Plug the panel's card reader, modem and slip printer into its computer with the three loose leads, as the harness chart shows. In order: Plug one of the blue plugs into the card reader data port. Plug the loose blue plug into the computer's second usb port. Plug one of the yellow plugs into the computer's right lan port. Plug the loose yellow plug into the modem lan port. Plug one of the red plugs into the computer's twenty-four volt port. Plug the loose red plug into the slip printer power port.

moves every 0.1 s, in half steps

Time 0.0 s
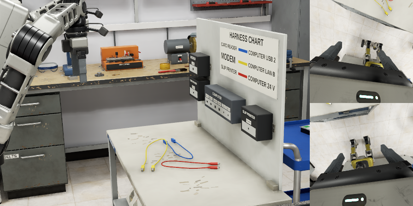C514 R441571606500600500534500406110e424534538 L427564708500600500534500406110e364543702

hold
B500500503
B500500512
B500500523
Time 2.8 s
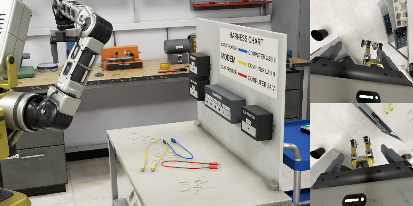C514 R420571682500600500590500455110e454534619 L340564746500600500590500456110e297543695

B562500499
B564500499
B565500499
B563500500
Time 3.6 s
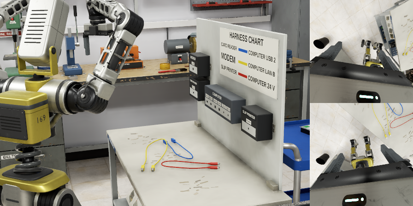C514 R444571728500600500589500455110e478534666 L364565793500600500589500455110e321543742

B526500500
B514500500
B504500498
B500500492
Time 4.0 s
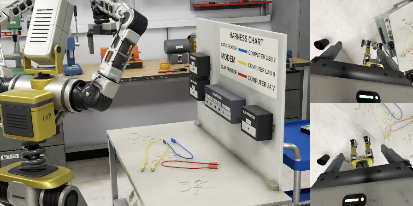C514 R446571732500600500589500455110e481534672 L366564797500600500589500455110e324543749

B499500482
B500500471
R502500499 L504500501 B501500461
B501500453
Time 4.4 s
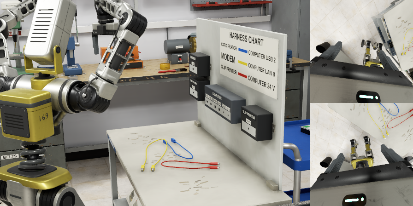C514 R452571726500600500584500446110e481534664 L379564799500600500584500446110e331543754

R502500499 B500500445
B500500437
L502500499 B500500431
B500500427
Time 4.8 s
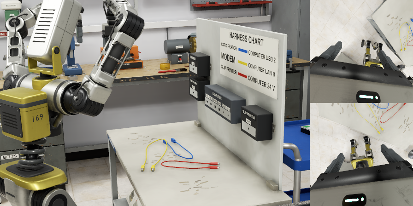C514 R463571713500600500572500431110e479535647 L406564799500600500572500431110e349543764

B500500424
R499500498 B501500422
B500500422
B500500423
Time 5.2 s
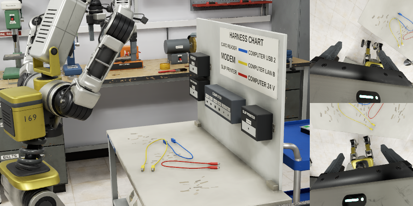C514 R472571694500600500554500416110e472535627 L437564791500600500554500416110e373543771

B500500426
B500500430
B500500435
B500500442
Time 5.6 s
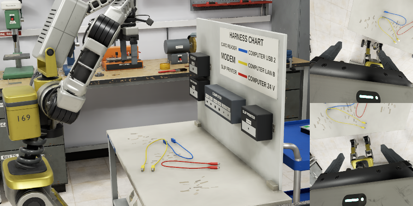C514 R476571677500600500535500406110e461535610 L462564779500600500535500406110e396543772

B500500450
B500500459
L499500503 B500500469
R501500502 B500500479
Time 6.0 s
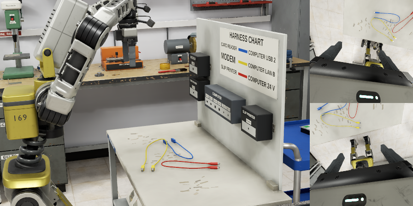C514 R476571667500600500524500403110e453535602 L474564770500600500524500403110e409543771

B500500489
R499500503 L496500501
hold
hold
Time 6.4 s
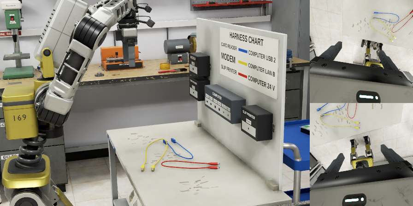C514 R476571666500600500523500403110e452535601 L475564769500600500523500403110e411543771

hold
R503502497500500500460
R515516484500500500460
R532534465501498497460
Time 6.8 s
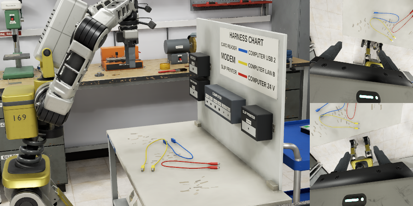C514 R478573664500600500523500403059e453535600 L475564770500600500523500403110e411543771

R552550449505492490461
R561560440508486482500e509536424
R564562436511484477500e502542416
R564560436510482475500
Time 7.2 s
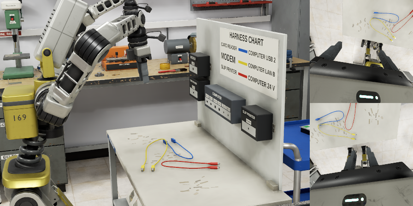C514 R492586651514599508533503406031e455543584 L475564769500600500523500403110e411543771

R565562438510482475500e512572417
R565562438512482474500
R567560438512482474500
R565560438510482475500
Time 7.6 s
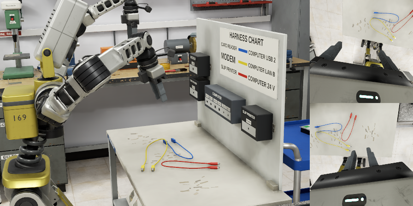C514 R506600637530593519547503412031e456560566 L475564769500600500523500403110e411543771

R563560439510482475500
R560556442510484475500
R551546452508488480500
R536534464504492488500
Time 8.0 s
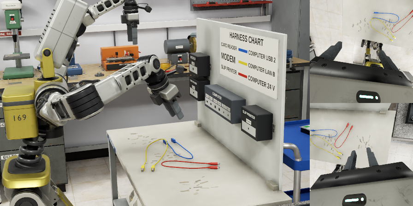C514 R518611626542586529556501417031e452576554 L475564769500600500523500403110e411543771

R520518480502496493500
hold
R500500500
hold
hold
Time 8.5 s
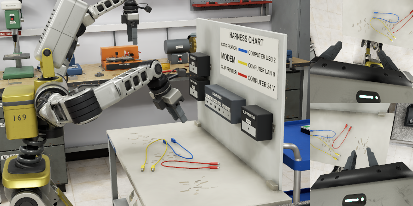C514 R520613624543585530557500418031e451579553 L475564769500600500523500403110e411543771

B500500494
B500500482
B500500469
R499500498 L501500497 B500500458
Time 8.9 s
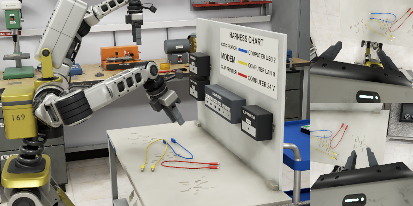C514 R517613616545585527552500414031e445579550 L481564764500600500516500401110e416543770

R499500498 B500500448
R499500498 L501500497 B500500439
B500500432
B500500427
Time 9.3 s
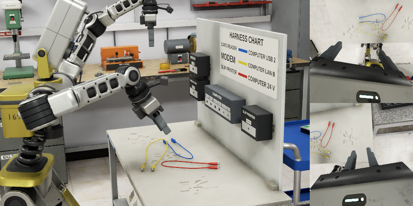C514 R504613592550585518534500406031e423579542 L498564744500600500497500400110e434543763

B500500425
L500500500 B500500425
B500500427
B500500431
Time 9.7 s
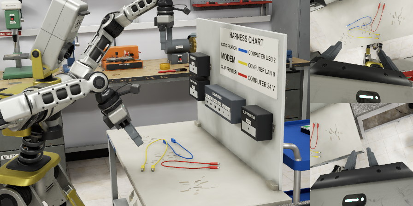C514 R484613568553585506512500401031e393579538 L513564717500600500474500403110e455543750

B500500437
B500500445
B500500455
L501500502 B500500466
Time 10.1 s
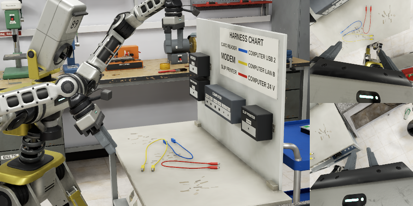C514 R467613555553585498496500400031e371579540 L519564698500600500459500409110e468543738

B500500478
R503500501 B500500490
L499500504
hold
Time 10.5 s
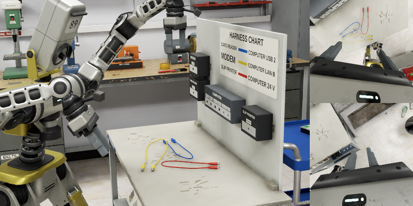C514 R465613553553585497494500400031e366579540 L520564695500600500457500410110e471543735

hold
R500500500
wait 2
L499524515502492499460
L498548530503484497460
